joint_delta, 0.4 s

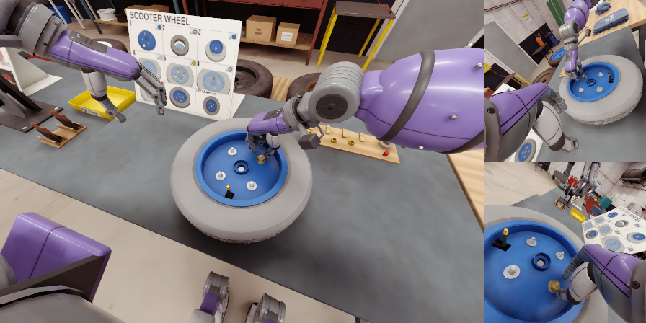R joints 125 28 -100 109 86 -44 6, 454 67 74, 0 0 -100, 22 97 0, 11, tips 15 28 124, 15 66 126, 6 43 74, -10 41 65. L joints 149 99 -96 125 112 -75 -22, 374 317 197, 0 0 -100, -64 76 0, 60, tips 15 -9 124, 21 -85 125, 4 -84 125, -12 -85 122. Torso joints 343. Base. Head 19 55. Camera 179 24 412, 55 19 -81, 33 -95 0

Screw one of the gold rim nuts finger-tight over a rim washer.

R510534485568460507551499t502501500i500499500m500500500r500500499 L499499499499499502500501t500500500i500500500m500500500r500501500 B500500500
